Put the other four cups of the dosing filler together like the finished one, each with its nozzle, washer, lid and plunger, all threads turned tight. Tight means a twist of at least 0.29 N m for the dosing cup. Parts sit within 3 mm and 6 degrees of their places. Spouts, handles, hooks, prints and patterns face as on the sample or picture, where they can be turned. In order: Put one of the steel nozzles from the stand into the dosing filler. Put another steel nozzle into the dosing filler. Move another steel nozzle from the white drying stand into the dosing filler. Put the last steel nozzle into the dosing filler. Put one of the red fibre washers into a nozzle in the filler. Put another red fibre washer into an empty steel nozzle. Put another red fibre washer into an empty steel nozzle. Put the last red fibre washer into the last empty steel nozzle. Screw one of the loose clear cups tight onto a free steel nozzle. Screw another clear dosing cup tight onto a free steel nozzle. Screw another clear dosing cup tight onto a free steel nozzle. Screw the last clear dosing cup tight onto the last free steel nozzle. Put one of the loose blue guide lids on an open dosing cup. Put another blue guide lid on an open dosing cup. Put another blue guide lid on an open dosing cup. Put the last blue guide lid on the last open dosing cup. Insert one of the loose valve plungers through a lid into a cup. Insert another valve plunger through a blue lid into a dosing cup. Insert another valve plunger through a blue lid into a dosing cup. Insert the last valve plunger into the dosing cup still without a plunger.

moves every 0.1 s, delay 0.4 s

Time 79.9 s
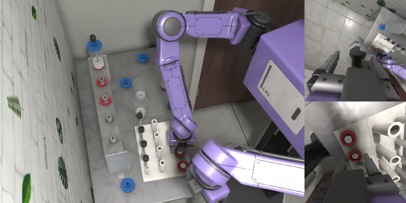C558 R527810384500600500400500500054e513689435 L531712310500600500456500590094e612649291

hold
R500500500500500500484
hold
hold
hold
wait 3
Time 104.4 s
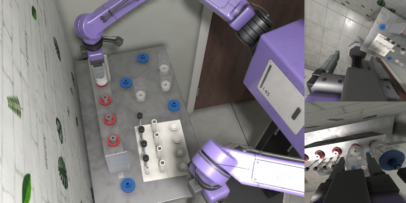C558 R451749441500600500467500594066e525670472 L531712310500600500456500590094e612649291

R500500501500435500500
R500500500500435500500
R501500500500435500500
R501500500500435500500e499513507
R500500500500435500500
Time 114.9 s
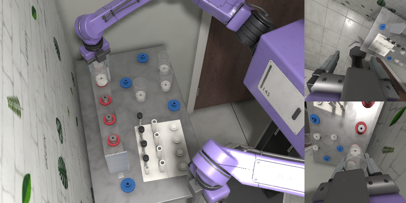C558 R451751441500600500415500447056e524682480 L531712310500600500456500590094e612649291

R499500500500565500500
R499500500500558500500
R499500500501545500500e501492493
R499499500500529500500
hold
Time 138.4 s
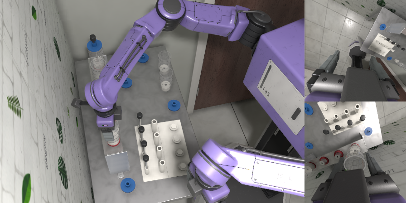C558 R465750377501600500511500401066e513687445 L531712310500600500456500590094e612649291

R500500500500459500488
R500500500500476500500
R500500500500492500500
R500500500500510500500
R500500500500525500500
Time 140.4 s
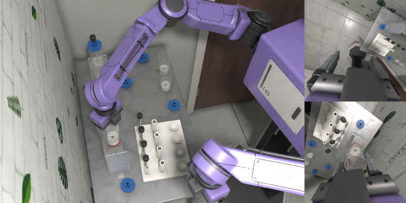C558 R465750378500600499432500427057e514681444 L531712311500600500457500590094e612649291

R500499498501566499500
R499499498501566499500e507487487
R499499498501565499500
R499499498501556499500
R498499498500544500500
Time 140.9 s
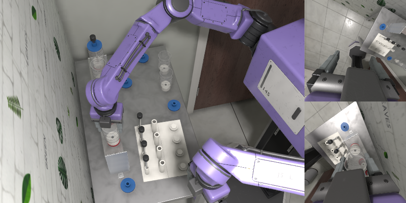C558 R465750378500600500402500518057e517675441 L531712311500600500456500590094e612650291

R498499498500527500500
R499499498500514500500
hold
hold
hold
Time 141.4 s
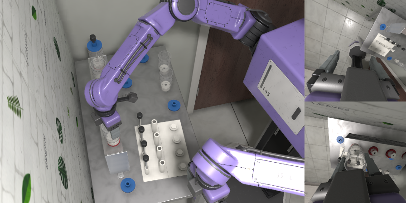C558 R465750377501600500450500587056e520669435 L531712310500600500456500590094e612649291

R499499498500504500510
hold
hold
R500500499500501500500
R501496500
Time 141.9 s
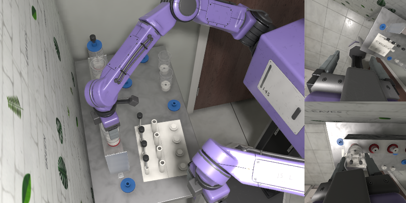C558 R465750377501600501459500591056e520669434 L531712310500600500456500590094e612649291

R501489501
R501477501e503493505
R500464500e505490505
R500459500
R500464500
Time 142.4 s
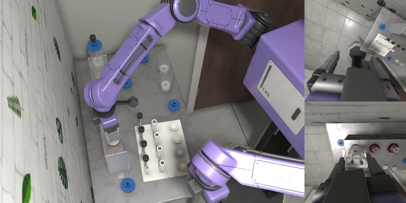C558 R465750377501600500461500592066e520669434 L531712310500600500456500590094e612649291

R501476500
R500488500
hold
hold
hold
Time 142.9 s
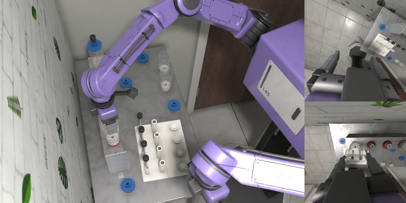C558 R465738377501600500461500592066e522664436 L531712310500600500456500590094e612649291

hold
Re497504504
Re492511509
Re488518514
Re486522516
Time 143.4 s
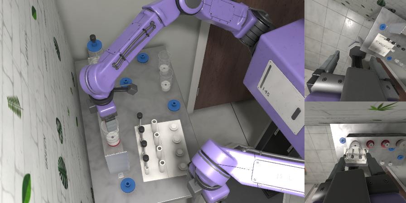C558 R465733377501600500461500592066e523664436 L531712310500600500456500590094e612649291

Re486524515
Re487524513
Re488526511
Re490526510
hold
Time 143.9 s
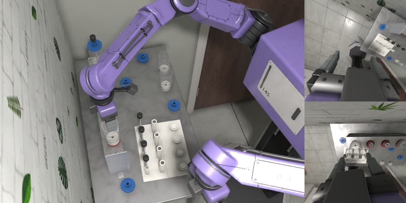C558 R465733377501600500461500592066e520669440 L531712310500600500456500590094e612650291

hold
hold
Re499503501
hold
hold
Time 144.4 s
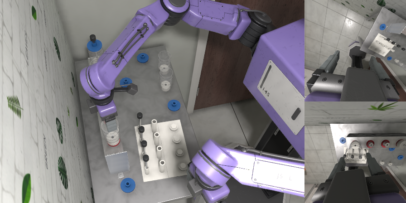C558 R465733377501600500461500592066e515679444 L531712310500600500456500590094e612649291

R503502507500500500503
R507504516
R513509531500501500500
R518513543500502500500
R522517553500502500500e509507559
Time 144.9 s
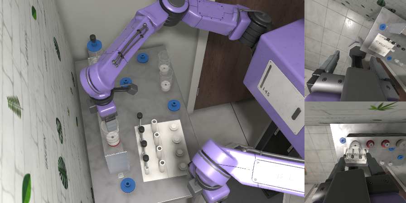C558 R465733377501600500461500592066e514680445 L531712310500600500456500590094e612649291

R524518557500502500500e513512562
R525520558e517516562
R525520557500502499500e521517559
R525522557501502499500e524519555
R525522557501502499500e528523553
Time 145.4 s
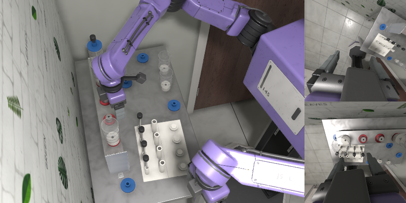C558 R472738393500600500463500593069e516680461 L531712310500600500456500590094e612649291

R525523557501502500500
R524523557500502500500
R524524557
R524524557501502499500
R525525557501502499500
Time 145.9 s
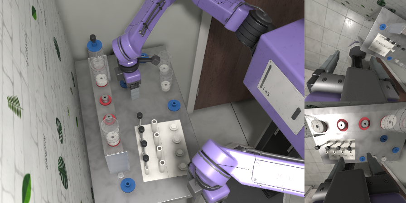C558 R483747417500600500465500594069e526688486 L531712310500600500456500590094e612649291

R524526556501502499500
R524526556501502500500
R524527556501502500500
R524527557501502500500
R524528557501502499500
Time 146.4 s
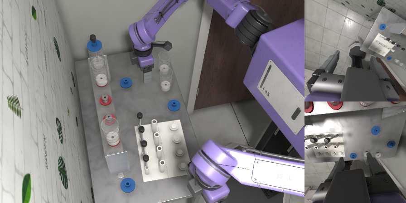C558 R492757439500600500468500595069e544702505 L531712310500600500456500590094e612649291

R524528556501502499500
R524528556501502499500
R523529554
R522527551500502500500
R517523541
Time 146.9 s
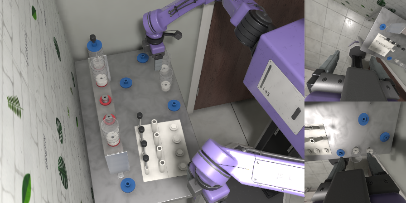C558 R504769465500600499471500596069e570717514 L531712310500600500456500590094e612649291

R512516529e524512493
R506509515e511507496
Re504504498
hold
hold
